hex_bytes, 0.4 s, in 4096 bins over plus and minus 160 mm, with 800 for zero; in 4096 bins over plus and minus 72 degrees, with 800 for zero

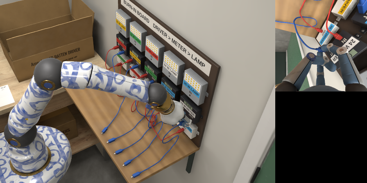R 182 894 783, 45 85 28, 72 -53 45, 18, tips 0 28 99, 11 3 143, -12 3 143. Base. Camera 1053, 1 68 73, 100 -2 0

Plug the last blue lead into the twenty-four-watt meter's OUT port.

8068BB87F7FD7BC7F8F9C800800800800800800800800800800800800
